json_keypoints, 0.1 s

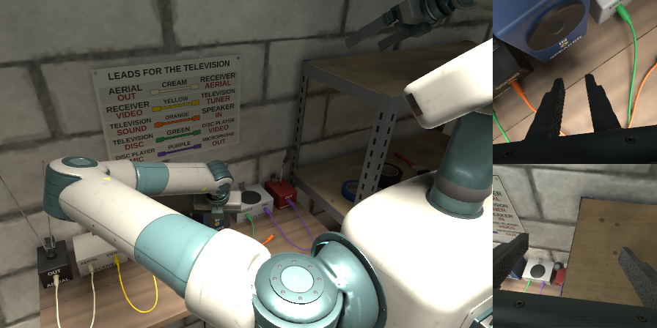R 552 -330 621, 79 14 -59, 7 -99 -14, 128. L 615 84 91, 31 -17 -94, -46 -89 1, 30. Base. Camera -127 425 817, 74 -43 -52, -48 -87 3
{"right": {"points": [456.5, -347.7, 692.1, 546.2, -257.4, 631.5, 557.2, -403.5, 610.7]}, "left": {"points": [577.2, 104.7, 203.7, 603.0, 62.5, 91.6, 626.0, 106.4, 91.3]}, "base": [0.0, 0.0, 0.000]}

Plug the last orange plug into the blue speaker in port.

{"right": {"points": [456.0, -347.8, 691.9, 545.8, -257.4, 631.5, 556.8, -403.5, 610.6]}, "left": {"points": [559.1, 58.2, 200.2, 574.0, 9.1, 88.9, 607.0, 46.2, 88.1]}, "base": [-0.2, 0.0, 0.000]}
